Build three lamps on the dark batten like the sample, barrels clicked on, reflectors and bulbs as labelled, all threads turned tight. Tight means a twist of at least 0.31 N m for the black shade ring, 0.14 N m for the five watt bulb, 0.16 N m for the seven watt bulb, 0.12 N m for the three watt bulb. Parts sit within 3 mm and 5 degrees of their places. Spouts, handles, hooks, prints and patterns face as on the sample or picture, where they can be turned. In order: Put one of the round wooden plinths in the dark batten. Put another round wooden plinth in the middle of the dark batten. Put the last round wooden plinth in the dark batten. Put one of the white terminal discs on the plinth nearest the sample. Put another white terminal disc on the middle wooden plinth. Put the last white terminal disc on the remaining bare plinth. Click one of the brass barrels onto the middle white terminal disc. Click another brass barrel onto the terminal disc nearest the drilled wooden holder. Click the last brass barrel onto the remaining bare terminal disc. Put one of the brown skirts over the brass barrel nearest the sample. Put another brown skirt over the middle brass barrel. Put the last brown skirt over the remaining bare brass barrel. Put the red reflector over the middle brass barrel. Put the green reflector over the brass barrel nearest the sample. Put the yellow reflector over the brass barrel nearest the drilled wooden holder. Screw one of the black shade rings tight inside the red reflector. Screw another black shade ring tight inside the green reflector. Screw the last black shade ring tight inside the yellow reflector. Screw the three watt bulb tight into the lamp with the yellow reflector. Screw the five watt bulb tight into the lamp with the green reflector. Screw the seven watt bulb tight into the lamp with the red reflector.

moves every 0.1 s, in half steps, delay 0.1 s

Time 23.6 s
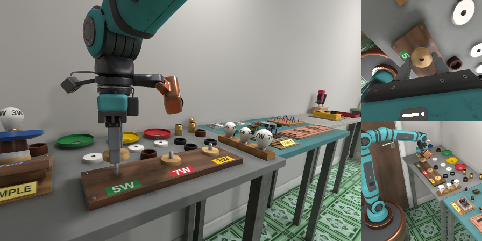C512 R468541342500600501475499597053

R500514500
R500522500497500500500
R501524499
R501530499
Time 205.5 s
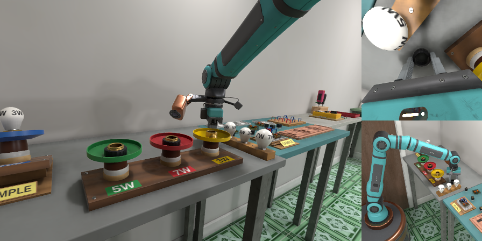C512 R531554412500600500500500400043

R500474497500490500500
R500454494500478500500
R498424486501456501500
R494402470500436500500
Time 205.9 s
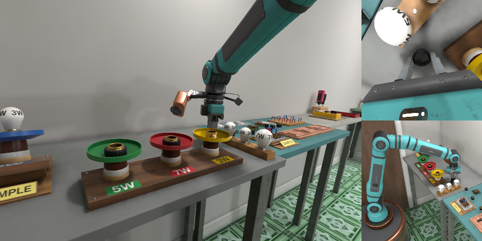C512 R531549412500600500508500400043

R489396443500420500500
R484402417500412500500
R480422394500410500500
R477442383499412499500
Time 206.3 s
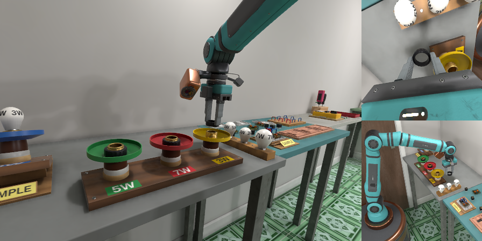C512 R528530400500600501559501419043

R479466384499420499500
R481484399497430500500
R487508429497446500500
R492526459497462500500
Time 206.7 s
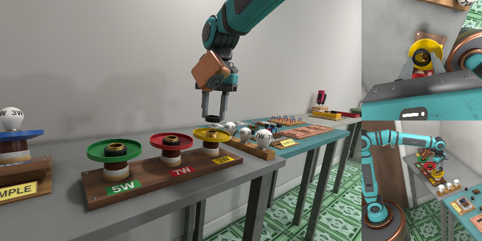C512 R525526382500600500588500453043

R497526481500478500500
R500514494
hold
R501498499
